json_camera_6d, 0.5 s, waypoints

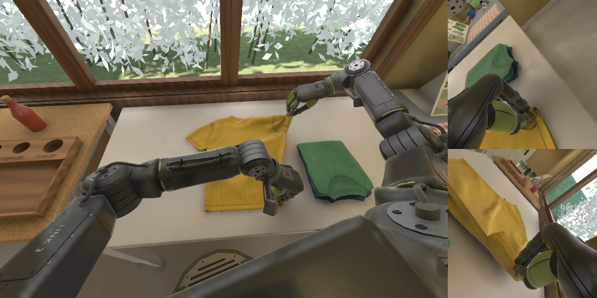R 256 -138 677, -31 48 82, -95 -10 -31, 0, tips 15 33 124, 17 47 124, 4 45 124, -13 47 122, -27 49 109. L 172 144 533, 2 62 79, -100 7 -4, 0, tips 15 -37 125, 21 -52 126, 5 -52 126, -12 -48 122, -28 -49 109. Base. Head -20 52. Camera 546, 0 -61 -79
{"right": {"position": [0.256, -0.138, 0.677], "rotation": [0.068, 0.869, -0.489, -0.947, -0.098, -0.306], "gripper": 0.000, "thumb": [0.015, 0.033, 0.124], "index": [0.017, 0.047, 0.124], "middle": [0.004, 0.045, 0.124], "ring": [-0.013, 0.047, 0.122], "little": [-0.027, 0.049, 0.109]}, "left": {"position": [0.172, 0.144, 0.533], "rotation": [0.080, 0.784, -0.615, -0.997, 0.073, -0.036], "gripper": 0.000, "thumb": [0.015, -0.037, 0.125], "index": [0.021, -0.052, 0.126], "middle": [0.005, -0.052, 0.126], "ring": [-0.012, -0.048, 0.122], "little": [-0.028, -0.049, 0.109]}, "base": [0.000, 0.000, 0.000], "head": [-0.348, 0.909]}

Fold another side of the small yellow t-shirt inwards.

{"right": {"position": [0.259, -0.126, 0.676], "rotation": [0.060, 0.881, -0.470, -0.948, -0.097, -0.303], "gripper": 0.000, "thumb": [0.017, 0.050, 0.118], "index": [0.019, 0.036, 0.119], "middle": [0.005, 0.042, 0.122], "ring": [-0.013, 0.047, 0.122], "little": [-0.027, 0.050, 0.109]}, "left": {"position": [0.174, 0.150, 0.529], "rotation": [0.080, 0.784, -0.616, -0.997, 0.073, -0.036], "gripper": 0.000, "thumb": [0.020, -0.074, 0.105], "index": [0.019, -0.030, 0.116], "middle": [0.005, -0.041, 0.120], "ring": [-0.012, -0.047, 0.122], "little": [-0.028, -0.049, 0.109]}, "base": [0.000, 0.000, 0.000], "head": [-0.348, 0.909]}
